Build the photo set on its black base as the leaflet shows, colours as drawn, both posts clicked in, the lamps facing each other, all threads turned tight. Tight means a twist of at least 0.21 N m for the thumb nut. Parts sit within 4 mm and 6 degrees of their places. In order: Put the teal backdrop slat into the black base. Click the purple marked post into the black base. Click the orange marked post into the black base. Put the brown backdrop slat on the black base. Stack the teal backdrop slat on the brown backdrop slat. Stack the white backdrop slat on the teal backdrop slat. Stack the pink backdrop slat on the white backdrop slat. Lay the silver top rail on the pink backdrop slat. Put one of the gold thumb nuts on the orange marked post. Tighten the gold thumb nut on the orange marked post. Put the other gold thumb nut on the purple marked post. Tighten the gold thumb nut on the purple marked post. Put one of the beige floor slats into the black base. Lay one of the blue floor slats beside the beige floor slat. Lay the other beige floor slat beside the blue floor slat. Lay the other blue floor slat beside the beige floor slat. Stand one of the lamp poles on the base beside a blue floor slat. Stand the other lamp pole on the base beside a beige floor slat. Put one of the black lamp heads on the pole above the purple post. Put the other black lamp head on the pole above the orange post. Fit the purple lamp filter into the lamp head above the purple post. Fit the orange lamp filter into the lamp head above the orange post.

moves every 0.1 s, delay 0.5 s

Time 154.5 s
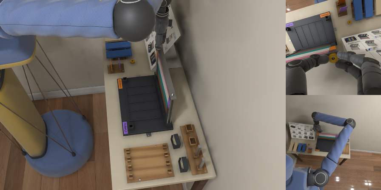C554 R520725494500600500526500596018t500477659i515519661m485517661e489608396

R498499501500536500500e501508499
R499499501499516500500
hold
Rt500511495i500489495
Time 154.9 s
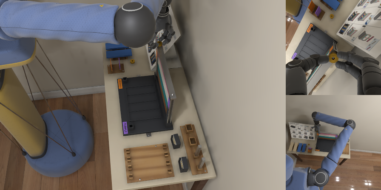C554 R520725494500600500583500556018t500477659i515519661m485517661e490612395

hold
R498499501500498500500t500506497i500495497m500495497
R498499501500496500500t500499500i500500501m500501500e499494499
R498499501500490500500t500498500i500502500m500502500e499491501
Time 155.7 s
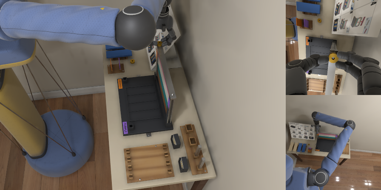C554 R520725494500600500598500520018t500477659i515519661m485517661e490614395

R498498501500452500500t500501500i500503499
R498498500500452500500e499491504
R499498501500452500500t500501500i500500499m500500499
R499499501500452500500
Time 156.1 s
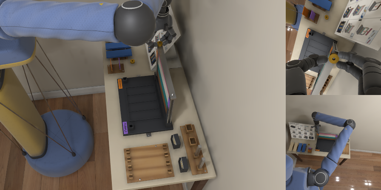C554 R520726494500600500584500554025t500473659i515522661m485520661e490611395

R499499501500451500500e499490504
R499498501500452500500
R498498501500453499500
R498499501500452499500e498488504
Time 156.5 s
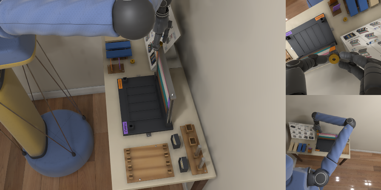C554 R520725494500600500527500596031t500473659i515526660m485526661e489606396

R499498500500452500500
R498498501500452500500
R498499501500453500500e498488506
R499498501500452499500
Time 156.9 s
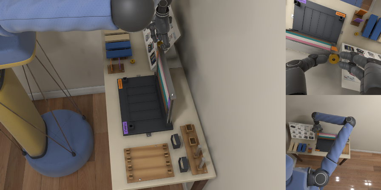C554 R520726494499600500456500590030t500473659i515526660m485525660e488601398

R499498501500452499500
R498498500499452500500
R498499501500452500500e498488509
R499499501500452500500
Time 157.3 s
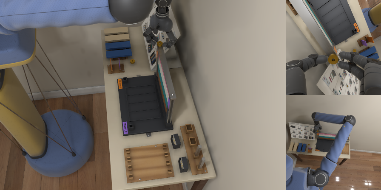C554 R520726494500600500407499538030t500473659i515526660m485525660e487596400

R499498501500452500500
R498498501500452500500e497488508
R498498501500452500500
R499498501500451499500
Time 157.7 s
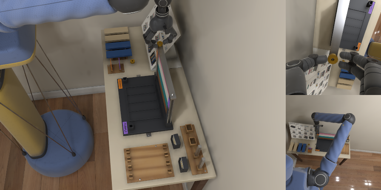C554 R520726494500600500406500466030t500473659i515526660m485525660e486590403

R499498501500451499500e497487509
R498499500500450500500
R498498501500450500500e496486512
R499498501500450500500
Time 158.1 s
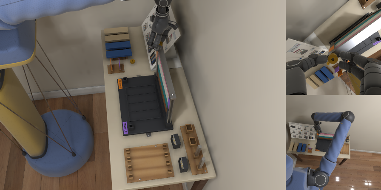C554 R520726494499600500453499412030t500473659i515526660m485525660e485583407

R499498501500449500500
R499499500500454500500e496488513
R498499500500473500500
hold
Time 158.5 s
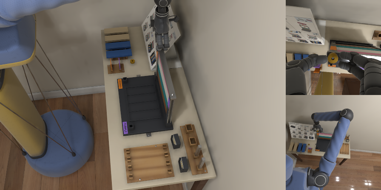C554 R520726494500600500526500403030t500473659i515526660m485525660e483577412

hold
Rt500501500i500499500
Rt500505500i500495500m500495500e503507497
Re505511493
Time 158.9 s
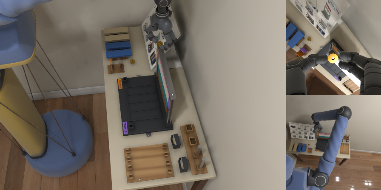C554 R520726494500600500582500442030t500473659i515526660m485525660e481570417

Rt500504500i500495500e505513492
R499499501500501500500t500498500i500495500m500495500e505513492
R498499501i500499500m500495500e505513492
Re505513493
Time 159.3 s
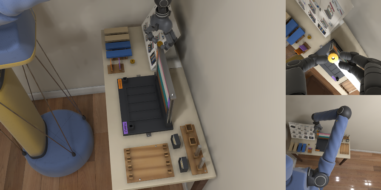C554 R520726494500600500583500444030t500473659i515525660m485525660e480569418

R499499501500501500500i500501500m500495500e505513493
R499499502t500505498i500497499m500498499e505514493
Rt500510496i500493497m500495497e505514494
Rt500511495i500492496m500494496e504513494
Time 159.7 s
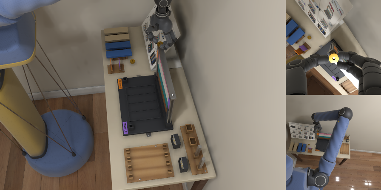C554 R520725494500600500582500443022t500475659i515520660m485519660e482573415

R498500501500501500500t500511495i500492496m500492495e504513493
R498502501t500512494i500490495m500490494e505516494
R498504501500501500500t500513494i500488495m500488494e506517495
R498506501t500515492i500487494m500487493e506518495
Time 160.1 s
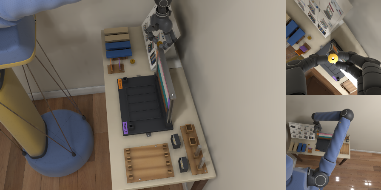C554 R520725494500600500582500443022t500474659i515520660m485516660e483577411

Rt500517491i500485493m500485492
Rt500518490
hold
hold
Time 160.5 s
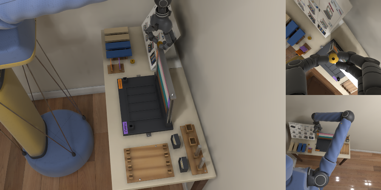C554 R520726494500600500581500442019t500477658i515519659m485517660e484581408

R498506501
R498506500500502500500
R498506500499508500500
R498506500499516501500
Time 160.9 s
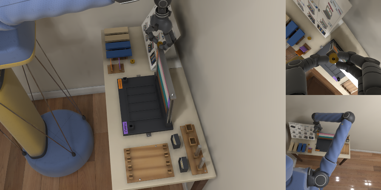C554 R520726494500600500581500441019t500477657i515519659m485518660e485584406

R498506501500524501500
R498506501500531500500
R498506500500534500500
R498506500500535501500e504515496
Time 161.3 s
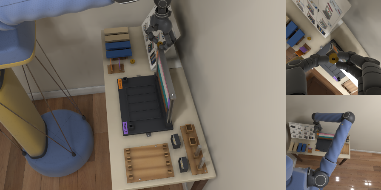C554 R520726494501600500579500439019t500477657i515519659m485518660e485585406

R498506500500534501500e503512497
R498506500500534500500e504516497
R498506500500535500500e504517495
R498506500500535501500e504517495
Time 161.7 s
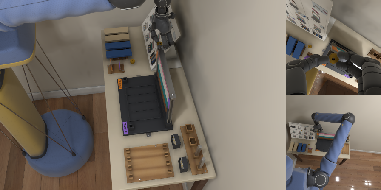C554 R520726494501600500551500414019t500477657i515519659m485518660e486588404

R498506500500535501500e503514495
R498506500500535500500
R498506500500535500500
R498506500500535500500
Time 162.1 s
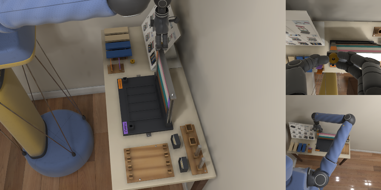C554 R520726494500600500509500400019t500477657i515519659m485518660e487592402

R498506499500534501500
R497506499500534501500
R497506499500535500500e502512497
R497506499500535500500
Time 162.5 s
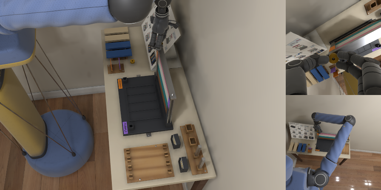C554 R520726494500600500452500412019t500477657i515519659m485518659e488596401

R497506500500535500500
R497506499500534501500
R497505499500534501500e502512498
R497505499500535500500e501502503
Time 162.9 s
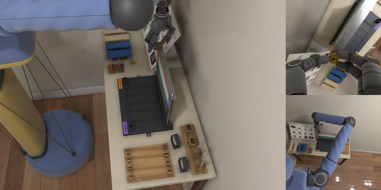C554 R520726494500600500419500442019t500477657i515519659m485518660e488601398

R497505499500534500500e500496504
R496505499500534500500e500500501
R496505499500535500500
R496505499500535500500
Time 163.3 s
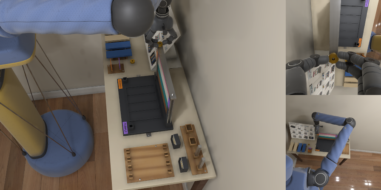C554 R520726494500600500400500496019t500477657i515519659m485518660e489604397

R496505499500535501500e501504500
R496505499500535501500e500495504
R496505500500535500500e501502502
R496505500500534500500e502511498
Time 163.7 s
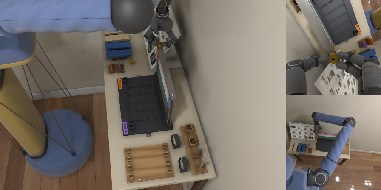C554 R520726494500600500411500546019t500477657i515519659m485518660e489603398

R496505500500534500500e502513497
R496505500500534500500e502512499
R496505500500534500500e500498502
R496505500500535500500e500497503
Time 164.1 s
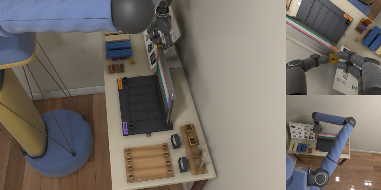C554 R520726494500600500446500584019t500477657i515519659m485518660e489602398

R496505500500535500500e501506500
R496505501500535501500e502512498
R496505501500535501500e502510499
R499499501500491499500
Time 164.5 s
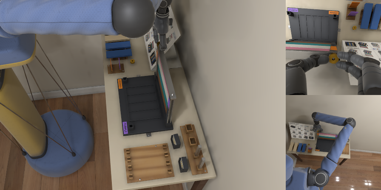C554 R520726494500600500488500599019t500477657i515519659m485518660e489605397

hold
hold
hold
hold
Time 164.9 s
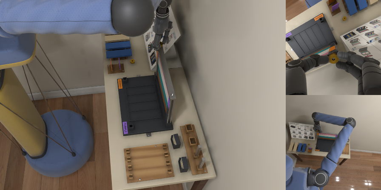C554 R520726494500600501544500590019t500477657i515519659m485518660e489604397

R498500501500505500500t500512494i500489495m500491495
R498501501500510500500t500503499i500497499m500498499
R498501501500508500500t500499500i500501500m500501500
R498500501t500497500i500503500m500502500
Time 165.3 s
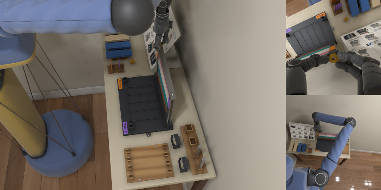C554 R521726493500600501531499595018t500477658i515520660m485517660e488603397

R498498501t500496500i500504500m500504500
R498493501t500494501i500506500m500507500
R499484501500499500500t500487502i500513500m500516500
R497476502500496500500t500490502e495478503
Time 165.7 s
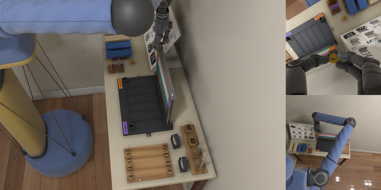C554 R521726493500600501540499592019t500477658i515519660m485517660e489604397

R490473510499487500500e494465512
R482472519499478500500t500499500e496469519
R474483528499471500500t500500499e500481522
R470498532499467500500e504493525
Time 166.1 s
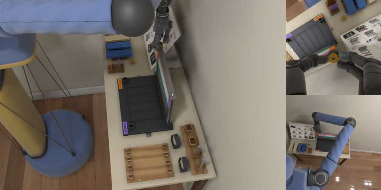C554 R521724494500600501541499591029t500472658i515524660m485522660e488604397

R471512530500464500500e506501527
R473521526500462500500e508511523
R476527522500462500500e509517521
R478530519500461501500
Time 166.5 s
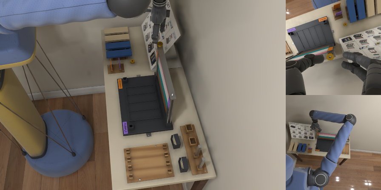C554 R516713499500600500517500598048t500463659i515534660m485535660e486591401

R479531517500460500500
R480532516500461500500e507514522
R482533516500460500500e506512524
R484534514500459500500e505512525
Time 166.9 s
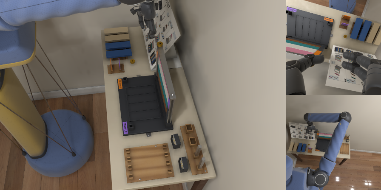C554 R505718510501600500470501595048t500464659i515535660m485535660e488590412

R484534513500459500500
R486534512501460500500
R486536511501461500500e504517523
R486537511500460499500e503515527
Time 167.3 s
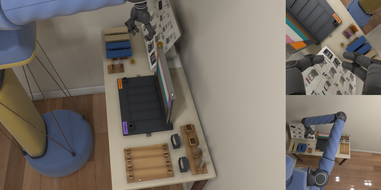C554 R496734518500600499417501556048t500464659i515535660m485535660e492596423

R488537511500460499500
R489539509501462500500e506539511
R491541508501463500500e508552500
R492543505501464500500e506557499
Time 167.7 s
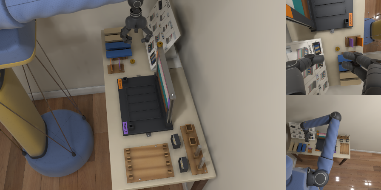C554 R490750524500600499400500497048t500464659i515535660m485535660e494601434

R494542505501467499500e504548501
R494540504500472499500e503547501
R496531503500479499500
R496524501500486500500
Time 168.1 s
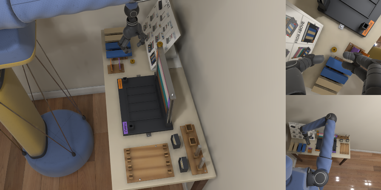C554 R485768528500600499419500442048t500464659i515535660m485535660e495611445

R499509501501493499500
hold
hold
R499499501
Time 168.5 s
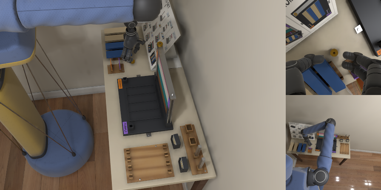C554 R483786530500600499454499411048t500464659i515535660m485535660e497632445

Rt500504500i500496500m500496500
R500503501t500505500i500495500m500495500
R501506500499501500500i500495500e500511497
R501509499t500505500i500495500m500495500e500516495
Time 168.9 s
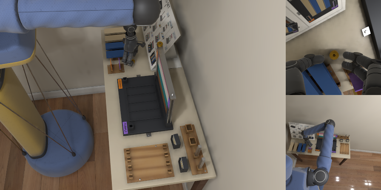C554 R483790530501600500462500407048t500464659i515535660m485535660e497637446

R500511499t500505500i500495500m500495500e499520496
R499509500i500495500m500495500e499520494
R499506501t500503500i500495500m500495500e499517494
R498504501500500500500t500502500i500495500m500495500
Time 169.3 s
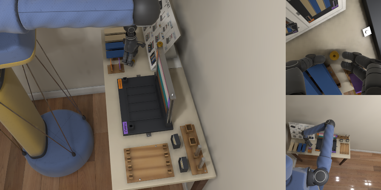C554 R483791530501600500462500408041t500467659i515531660m485531660e497637446

R499499501t500503500i500495500m500495500
Rt500503500i500495500m500495500
Rt500504500i500495500m500495500
Rt500504500i500495500m500495500
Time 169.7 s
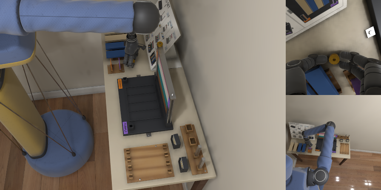C554 R484795529500600499461500408032t500472659i515526660m485527660e497644444

Rt500500499i500499499m500499499
Rt500502498i500498498m500498498
Rt500505497i500496498m500497498
R499496501i500496498
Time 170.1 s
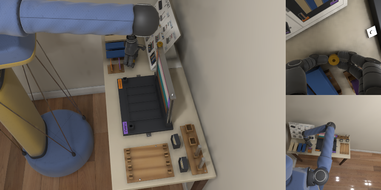C554 R484796529500600500461500408023t500475659i515520660m485520660e497647444

R499491501t500506497i500495498m500495498
R499482499500499500500t500506498
R500473495500497500500
R503461486500495500500i500495498
R505452476500493500500
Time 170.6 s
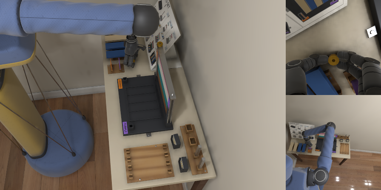C554 R484796529500600500461500408021t500476658i515519660m485519660e497647444

R508449468500491500500e499458463
R510451463499489500500e496457462
R512452460499488501500e493459458
R512453458499488501500
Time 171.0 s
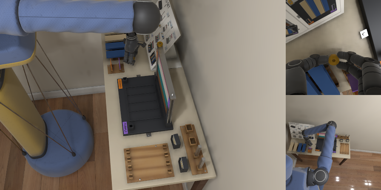C554 R484788527500600500464500407020t500477658i515519660m485519660e497642441

R513454457499488501500
R514458456499487501500
R516459455499486500500e483468452
R516460454499486500500e480468453
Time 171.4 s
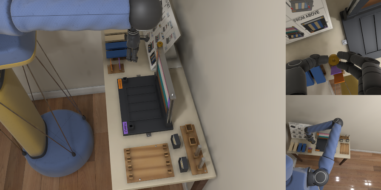C554 R488767513501600500478500402019t500477658i515519660m485519660e497624426

R518462454499486500500
R518465453499486501500
R521465452499486501500
R522467451499486500500e474482458
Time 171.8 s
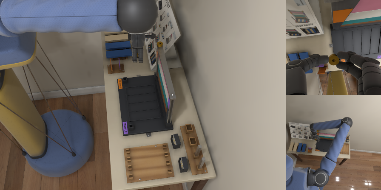C554 R493750496501600500494500400019t500477658i515519660m485519660e491608404

R522470451499487500500e475497455
R522472450499487500500e476506455
R523476447499487500500
R524479446499488500500
